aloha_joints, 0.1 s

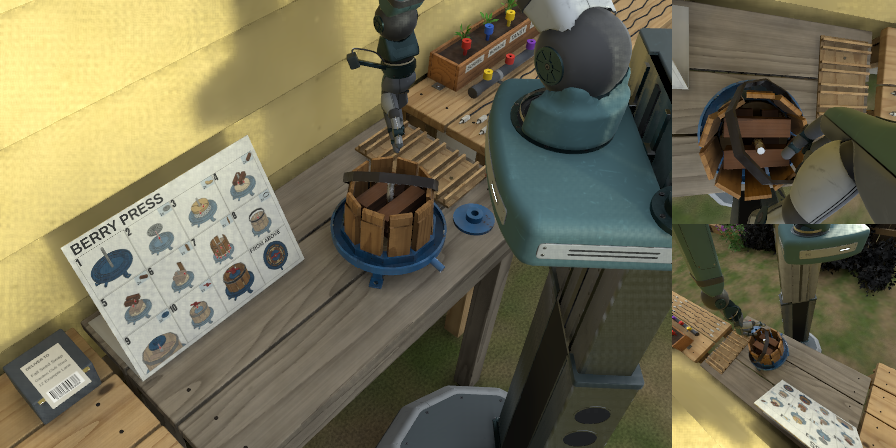R joints 57 53 114 26 26, 267 -271 276, -15 73 -67, 1 -67 -74, 43, tips 15 7 125, 15 85 125, 6 44 74. Torso joints 986. Base. Camera 323 768 1153, 4 -68 -73, -100 -5 -1
[1.001, 0.921, 1.985, 0.449, 0.456, 0.44, 0.015, 0.007, 0.125, 0.015, 0.085, 0.125, 0.006, 0.044, 0.074, 0.986, 0.000, 0.000, 0.000]

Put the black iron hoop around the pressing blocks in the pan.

[1.001, 0.933, 1.978, 0.443, 0.456, 0.28, 0.015, 0.018, 0.125, 0.015, 0.073, 0.125, 0.006, 0.044, 0.075, 0.986, 0.000, 0.000, 0.000]
